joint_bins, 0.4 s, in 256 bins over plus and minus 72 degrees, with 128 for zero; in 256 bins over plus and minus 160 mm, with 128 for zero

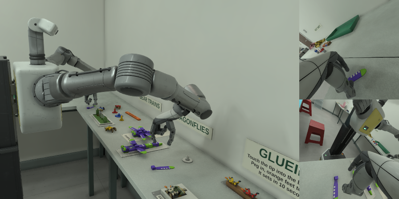R joints 90 90 -112 92 -40 84 53, 460 -416 133, 0 0 -100, -64 77 0, 28, tips 14 20 134, 16 81 135, 7 47 80, -11 44 71. L joints 83 84 -112 80 -95 86 -39, 487 616 22, 0 0 -100, 63 -78 0, 18, tips 16 -27 122, 18 -75 123, 7 -47 80, -11 -43 71. Torso joints 661. Base. Camera -75 -1167 545, 51 82 -25, 85 -52 4

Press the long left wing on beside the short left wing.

128 128 128 128 128 128 128 70 128 128 128 128 128 128 128 128 128 128 128 128 125 126 128 126 128 125 129 17 129 122 128 128 134 129 128 128 128 128 128 128 128 128 128 128
